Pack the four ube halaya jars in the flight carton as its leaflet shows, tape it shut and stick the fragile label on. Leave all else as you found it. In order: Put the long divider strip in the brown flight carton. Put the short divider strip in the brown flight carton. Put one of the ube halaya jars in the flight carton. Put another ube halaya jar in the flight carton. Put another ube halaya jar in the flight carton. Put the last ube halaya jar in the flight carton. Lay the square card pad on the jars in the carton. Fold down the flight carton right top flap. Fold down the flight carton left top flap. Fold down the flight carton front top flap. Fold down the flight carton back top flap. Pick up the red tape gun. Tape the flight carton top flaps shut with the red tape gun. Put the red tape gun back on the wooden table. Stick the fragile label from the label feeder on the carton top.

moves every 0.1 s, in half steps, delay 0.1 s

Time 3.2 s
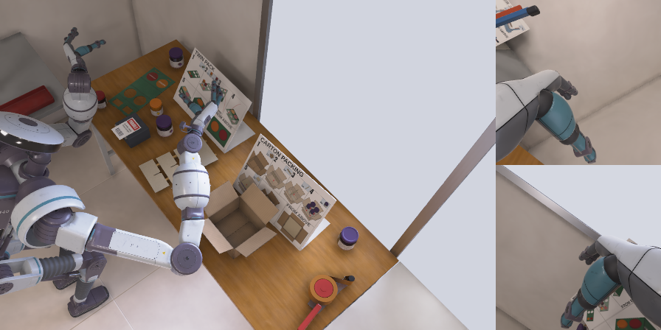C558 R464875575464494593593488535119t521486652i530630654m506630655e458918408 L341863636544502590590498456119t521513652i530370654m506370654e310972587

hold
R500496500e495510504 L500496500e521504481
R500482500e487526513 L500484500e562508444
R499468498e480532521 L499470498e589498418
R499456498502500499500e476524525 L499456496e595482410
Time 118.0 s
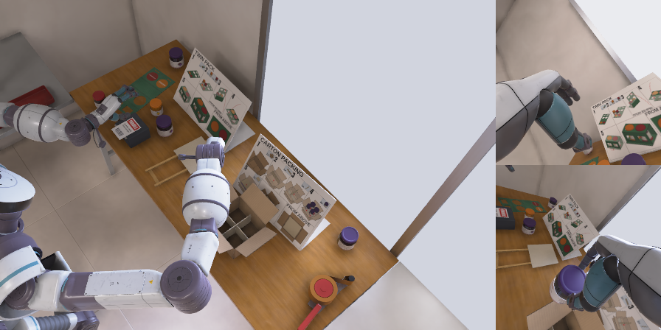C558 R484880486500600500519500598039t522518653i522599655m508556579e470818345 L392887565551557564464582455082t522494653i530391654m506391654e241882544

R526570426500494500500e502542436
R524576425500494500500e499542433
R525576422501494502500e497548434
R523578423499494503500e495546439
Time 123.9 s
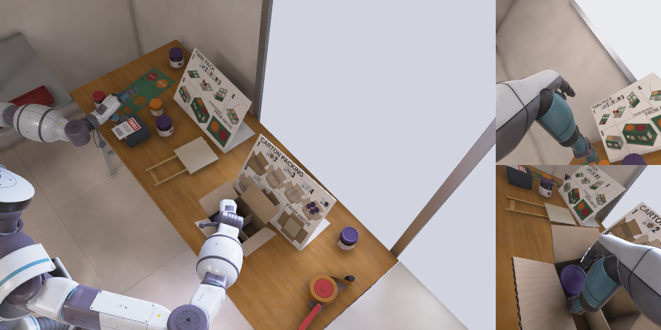C558 R494938458495600502511499599046t521512653i521602655m508555582e471846327 L392887565551557564464582455085t521514652i521371653m509446594e241882544

hold
hold
R499466498
R499430498
R500404500t500501500m500500501e494466481
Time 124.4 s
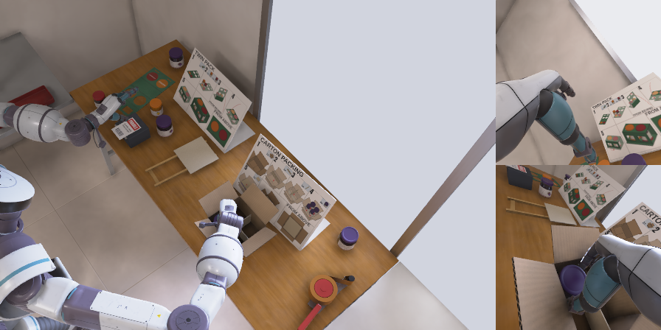C558 R494934458495600502511499599047t522511653i521602655m508555582e470844325 L392888565551557564464582455085t521514652i521371653m509446593e241882544

R497406499502500499500m500500505e493460485
R495420497509508495500t499503500m500500507e488468468
R492438494517518488500m500500507
R487466487523524486500t500502500m500500505
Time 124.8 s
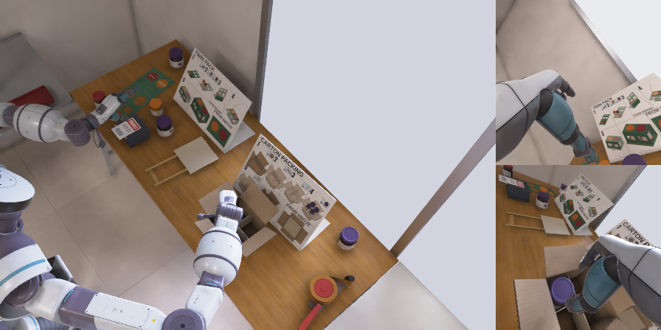C558 R493915457499600508517492598045t521513653i521602655m508554589e468837319 L392887565551557564464582455085t521514652i521371653m509446593e240881544

R486468488527524485500m500500504
R484468490526524483500
R483470493526522483500
R484470495526522483500
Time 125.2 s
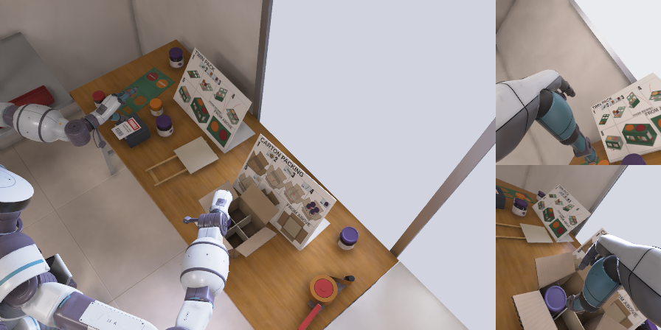C558 R491909456512597523530474592044t521514653i521602655m508554593e463840307 L392887565551557564464582455085t521514652i521371653m509446593e240881544

R485472492527524485500
R485472492527524485500
R487472492526524483500
R485472492526526483500
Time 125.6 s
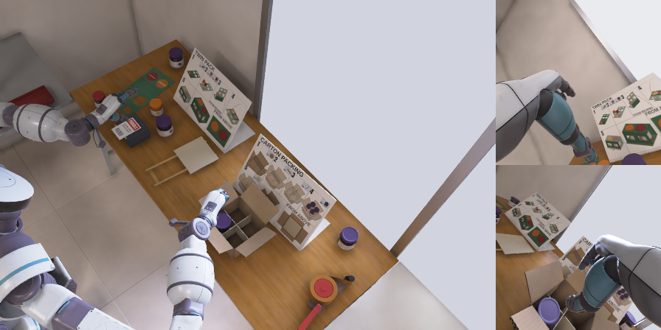C558 R488902455528589537541455579044t522514653i521602655m508554593e460849299 L392887565551557564464582455085t521514652i521371653m509446593e240881544

R485472494526526483500
R486472496526524483500e501524502
R488474496525524481500e505522509
R487474494525526481500e509524520
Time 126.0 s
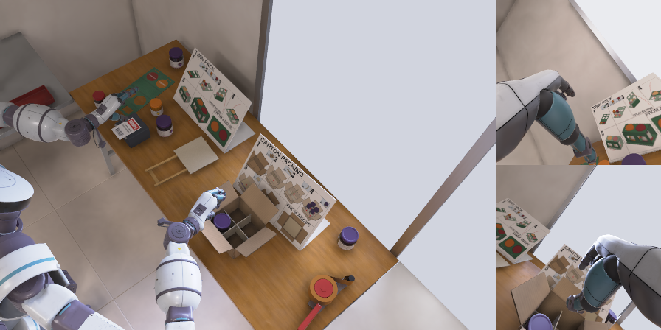C558 R486895454545577546547436561044t522514653i521602655m508554593e460854299 L392888565551558564464582455085t521514652i521371653m509446593e241882544

R485472494526526483500
R486474496526526483500
R489478497522524484500
R493488498513516489500
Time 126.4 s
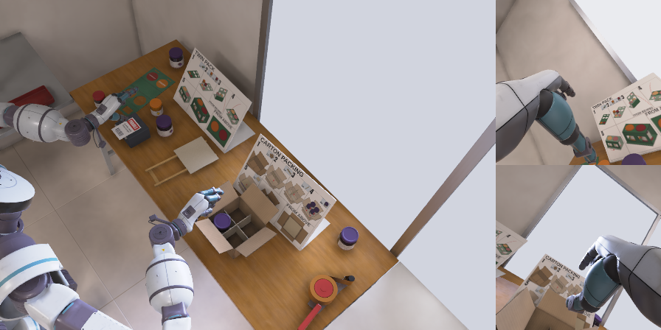C558 R484888453562561549547421539044t522514653i521602655m508554593e462860304 L392887565551557564464582455085t521514652i521371653m509446593e241882544

R500498500505508496500
R502502499
hold
hold
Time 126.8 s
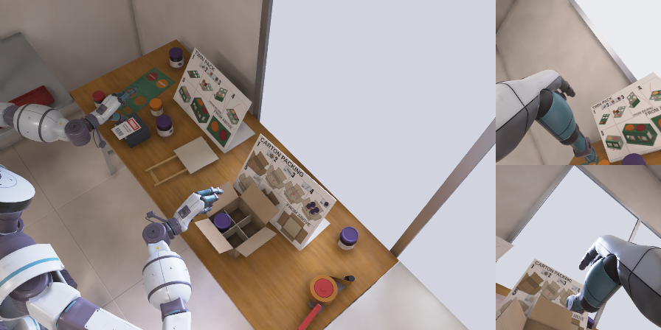C558 R483887453566557549546418534044t522514653i521602655m508554593e463861306 L392887565551557564464582455085t521514652i521371653m509446593e241882544

hold
R503504501
R503506501
hold
hold
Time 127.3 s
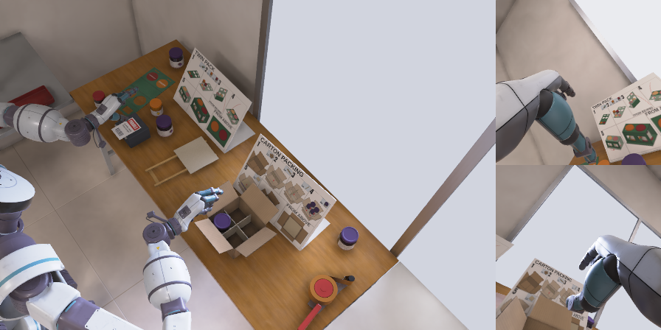C558 R484888453566558548547418534044t522514653i521602655m508554593e463861306 L392887565551557564464582455085t521514652i521371653m509446593e241882544

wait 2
B501501500
B506505500
B514511499
B523518499
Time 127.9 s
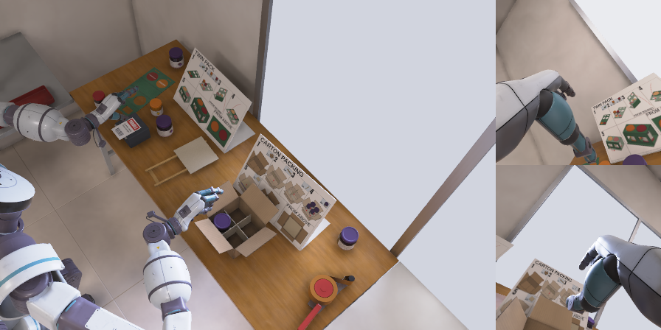C558 R485887456566557549546418533044t522514653i521602655m508554593e463861309 L393887568552557564464582456085t521514652i521371653m509446593e241882547

B531525499
B537530499
B541533498
B543535498
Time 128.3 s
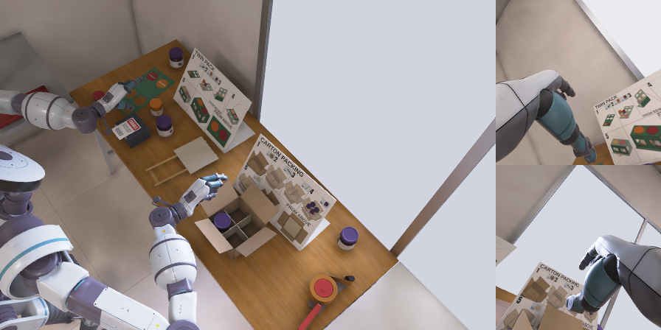C558 R489888474566558548547418534044t522514653i521602655m508554593e467861326 L397887586552557564464582455085t521514652i521371653m509446593e246882566

B544535498
B543535498
B540532498
B535529498
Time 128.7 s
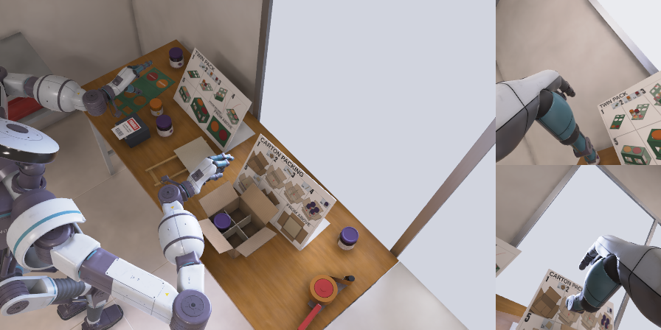C558 R494888495566558548547418534044t522514653i521602655m508554593e471861348 L404888609552558563464582455085t521514652i521371653m509446593e252882589

B529524499
B522518499
B515511500
B506505500
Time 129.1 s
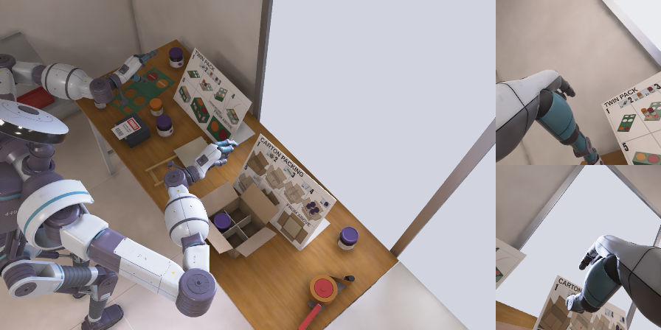C558 R497888508567558547547418534044t522514653i521602655m508554593e474861360 L407888621552558563463582455085t521514652i521371653m509446593e255882601

hold
hold
hold
hold
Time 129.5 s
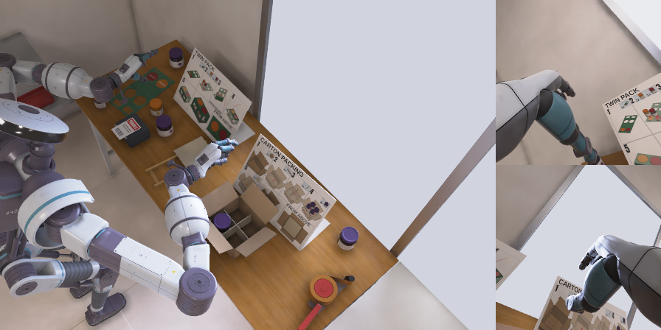C558 R496887507567557548547418533044t522514653i521602655m508554593e474861360 L406887620552557563464582456085t521514652i521371653m509446593e255882602

hold
hold
hold
hold
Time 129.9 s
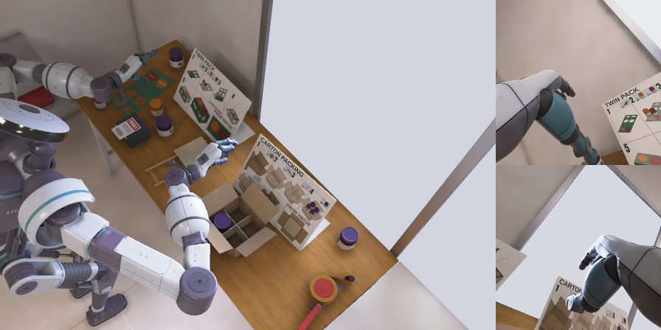C558 R497888507567558547547418533044t522514653i521602655m508554593e474861361 L407887621552557563464582456085t521514652i521371653m509446593e255882602

hold
hold
hold
hold
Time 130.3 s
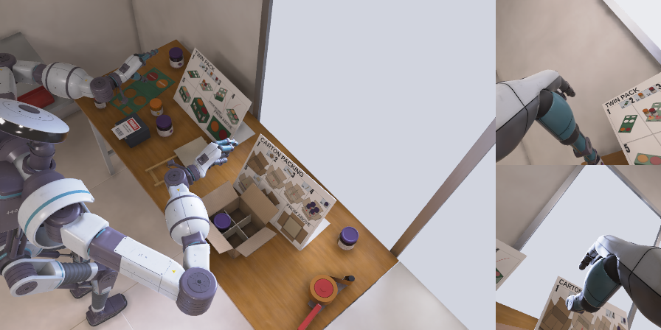C558 R497888507567558547547418533044t522514653i521602655m508554593e474861361 L407887621552557563464582456085t521514652i521371653m509446593e255882602

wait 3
L502504508499500503500i500503501
L510518543489502510500t500496501i500510502
L520532582479506519500t500493502i500513502
L525540603475508525500t500490501i500514501
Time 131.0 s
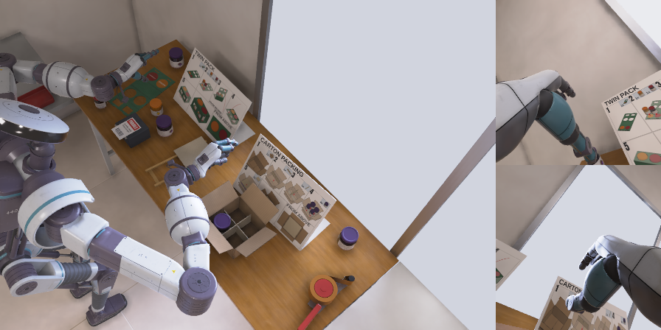C558 R497888507567558547547418533044t522514653i521602655m508554593e474861361 L408890626550563560459578452080t522512652i522377654m509446593e255880602

L527542607473508528500t500489501i500505500
L526542605471508528500t500489500i500504500e533482519
L526540605471508526500t500499500i500501500e545482521
L526540605473508526500t500499500i500506500m500500498
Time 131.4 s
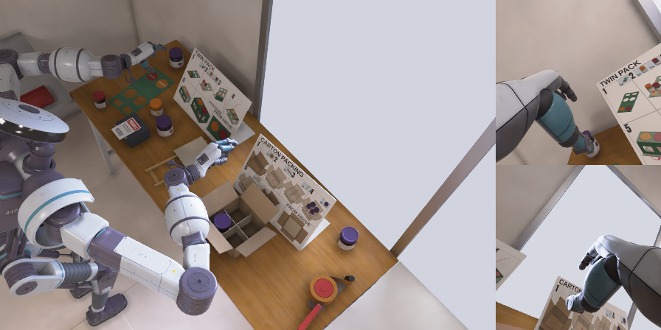C558 R497888507567558547547418533044t522514653i521602655m508554593e474861361 L413900647538582543442558442062t522499654i522387655m509446593e262877606

L528542606473508526500i500500499m500501500
L528544606473508526500t500497500i500501500m500500501
L528544606473508526500m500500501
L528544606473506526500t500497499
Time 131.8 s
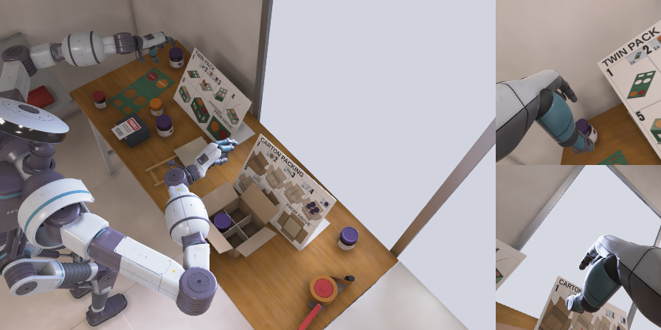C558 R497888507567558547547418533044t522514653i521602655m508554593e474861361 L419909669523594524430533437061t522498654i522389654m509446593e279878610

L528542605475506525500
L527540596476506525500t500501500i500501500
L524538587480506521500t500497500i500505500m500500498
L519528565484504516500t500498500i499500500m499500500e610482502
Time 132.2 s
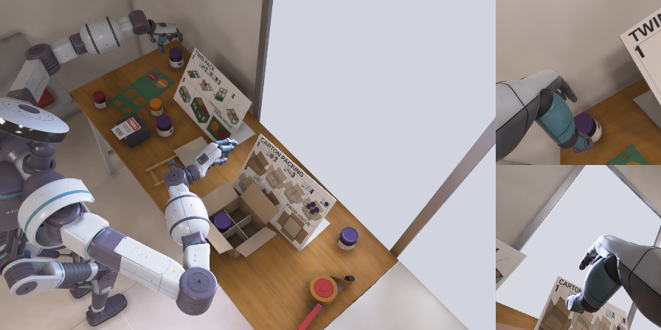C558 R497888508567558547547418533044t522514653i521602655m508554593e474861361 L424918689506600505423508437059t522497653i522390655m509446593e305877612

L511514534492502509500i500499500m500500501
Lm500500501
hold
hold
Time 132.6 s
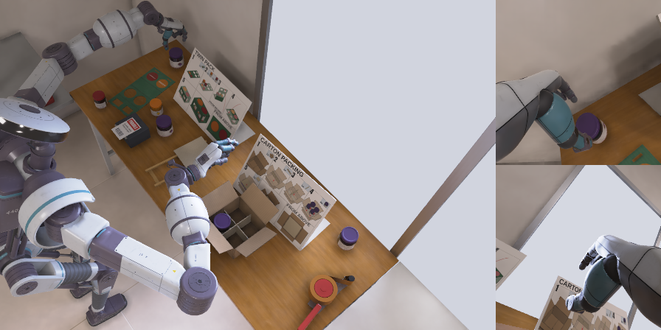C558 R497888507567558547547418533044t522514653i521602655m508554593e474861361 L426921695500600499422500438056t522494653i521390655m508446593e313875612

hold
hold
L501504502
hold
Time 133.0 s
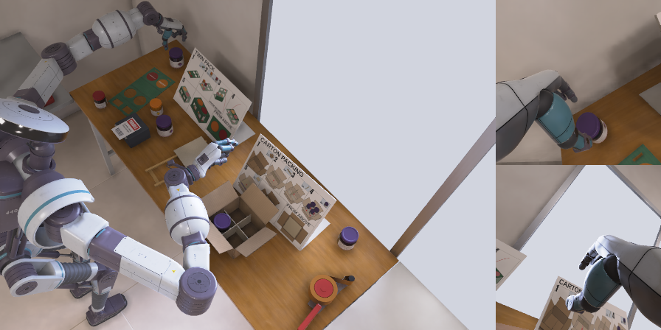C558 R497888507567558547547418533044t522514653i521602655m508554593e474861361 L426921695500600500422500438056t522494653i522390655m508446593e313875612

L500500500
hold
hold
L503532501
